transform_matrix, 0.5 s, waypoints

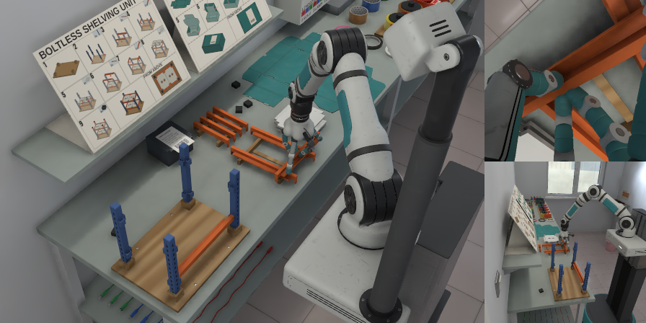R 469 -383 63, 0 0 -100, 100 -2 0, 5, tips 0 -17 144, 98 -32 141, 5 5 146, -6 5 145, -99 -32 140. Base. Camera -199 908 1417, 41 -59 -70, -82 -57 1
matrix: 0.015 1.000 0.001 0.469 1.000 -0.015 -0.002 -0.383 -0.002 0.001 -1.000 0.063; gripper: 0.005; thumb: 0.000 -0.017 0.144; index: 0.098 -0.032 0.141; middle: 0.005 0.005 0.146; ring: -0.006 0.005 0.145; little: -0.099 -0.032 0.140
base: 0.000 0.000 0.000

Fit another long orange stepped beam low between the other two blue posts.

matrix: 0.015 1.000 0.000 0.469 1.000 -0.015 -0.002 -0.382 -0.002 0.000 -1.000 0.088; gripper: 0.011; thumb: 0.000 0.006 0.129; index: 0.089 -0.029 0.145; middle: -0.011 -0.015 0.127; ring: 0.010 -0.013 0.128; little: -0.100 -0.033 0.140
